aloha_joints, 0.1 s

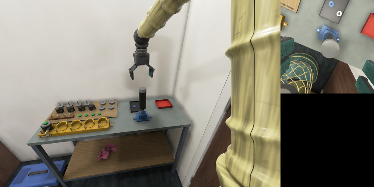R joints 159 9 -3 95 -8 -63 6, 734 -322 347, 1 0 -100, -14 -99 0, 112. Torso joints 505. Head -25 31. Camera 132 -38 618, 78 -36 -51, -42 -91 0
[2.778, 0.148, -0.046, 1.665, -0.140, -1.101, 0.112, 1.00, 0.505, -0.429, 0.533]

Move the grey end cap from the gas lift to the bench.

[2.779, 0.149, -0.046, 1.663, -0.140, -1.103, 0.111, 0.64, 0.505, -0.429, 0.533]
